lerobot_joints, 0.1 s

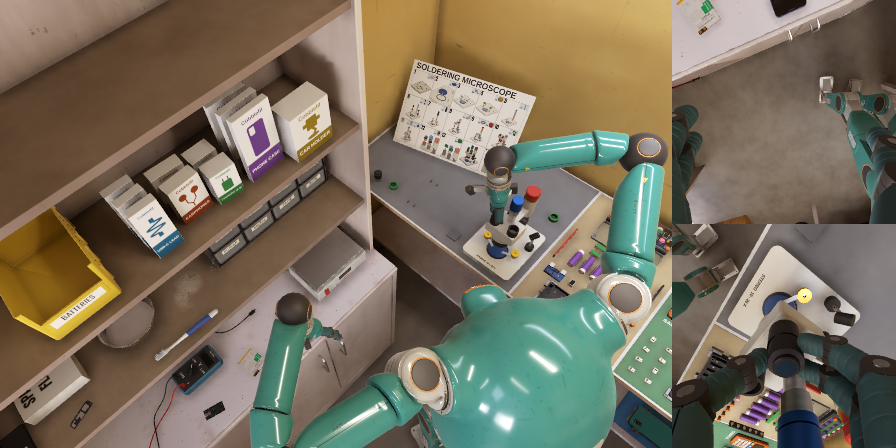R joints 118 65 -95 113 -68 87 -87, 393 -190 209, -6 -16 -99, 90 -44 2, 18, tips 0 -18 145, 12 18 146, -12 16 146. L joints 116 130 -97 138 -73 93 -61, 223 421 204, 0 0 -100, 0 -100 0, 126, tips 0 75 145, 12 -74 147, -12 -74 147. Torso joints 479. Base. Camera -198 390 1350, 54 -11 -84, -33 -94 -9
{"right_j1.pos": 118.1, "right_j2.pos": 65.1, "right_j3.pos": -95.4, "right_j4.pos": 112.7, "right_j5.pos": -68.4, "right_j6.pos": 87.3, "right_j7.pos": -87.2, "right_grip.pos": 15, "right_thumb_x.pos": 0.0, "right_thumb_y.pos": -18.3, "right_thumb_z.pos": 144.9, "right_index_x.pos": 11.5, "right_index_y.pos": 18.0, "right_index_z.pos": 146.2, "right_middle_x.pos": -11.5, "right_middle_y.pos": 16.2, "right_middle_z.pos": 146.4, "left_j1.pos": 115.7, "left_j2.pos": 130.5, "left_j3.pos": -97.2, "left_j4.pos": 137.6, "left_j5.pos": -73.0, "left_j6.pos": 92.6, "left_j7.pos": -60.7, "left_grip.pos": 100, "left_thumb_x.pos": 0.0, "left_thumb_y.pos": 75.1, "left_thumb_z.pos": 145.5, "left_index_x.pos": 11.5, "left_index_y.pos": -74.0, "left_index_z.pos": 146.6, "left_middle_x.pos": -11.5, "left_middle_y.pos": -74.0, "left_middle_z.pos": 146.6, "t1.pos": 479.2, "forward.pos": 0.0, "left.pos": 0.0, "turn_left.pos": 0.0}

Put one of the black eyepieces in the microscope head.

{"right_j1.pos": 118.1, "right_j2.pos": 65.2, "right_j3.pos": -95.4, "right_j4.pos": 112.8, "right_j5.pos": -68.3, "right_j6.pos": 87.4, "right_j7.pos": -87.1, "right_grip.pos": 19, "right_thumb_x.pos": 0.0, "right_thumb_y.pos": -20.5, "right_thumb_z.pos": 145.0, "right_index_x.pos": 11.5, "right_index_y.pos": 21.4, "right_index_z.pos": 146.4, "right_middle_x.pos": -11.5, "right_middle_y.pos": 19.8, "right_middle_z.pos": 146.7, "left_j1.pos": 115.8, "left_j2.pos": 130.6, "left_j3.pos": -97.1, "left_j4.pos": 137.6, "left_j5.pos": -72.9, "left_j6.pos": 92.7, "left_j7.pos": -60.7, "left_grip.pos": 100, "left_thumb_x.pos": 0.0, "left_thumb_y.pos": 75.1, "left_thumb_z.pos": 145.4, "left_index_x.pos": 11.5, "left_index_y.pos": -74.0, "left_index_z.pos": 146.6, "left_middle_x.pos": -11.5, "left_middle_y.pos": -74.0, "left_middle_z.pos": 146.6, "t1.pos": 478.9, "forward.pos": 0.0, "left.pos": 0.0, "turn_left.pos": 0.0}
